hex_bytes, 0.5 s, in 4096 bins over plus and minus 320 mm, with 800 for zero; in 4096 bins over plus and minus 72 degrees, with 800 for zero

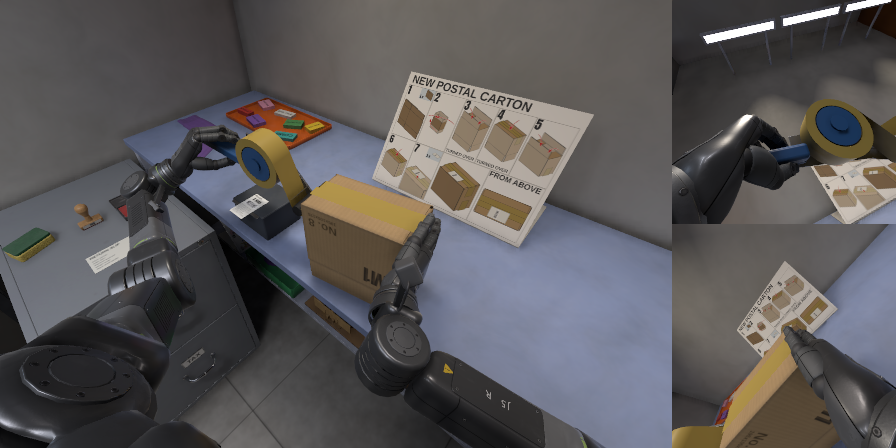R 63 382 390, -43 8 90, 90 16 41, 30, tips 55 104 75, 27 143 97, 4 154 102, -18 145 98, -41 125 83. L -226 353 624, 92 21 32, -18 98 -12, 14, tips 21 -31 125, 19 -63 126, 4 -57 125, -12 -52 121, -26 -59 109. Base. Head 35 40. Camera 1358, -2 68 73, 100 3 0

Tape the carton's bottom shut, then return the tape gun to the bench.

854806772800800800B0380080080080080080080180C7F48008008008008008007E67797C87B97DC84AFFF800800800800800800800800800800800800800800800800800800800800
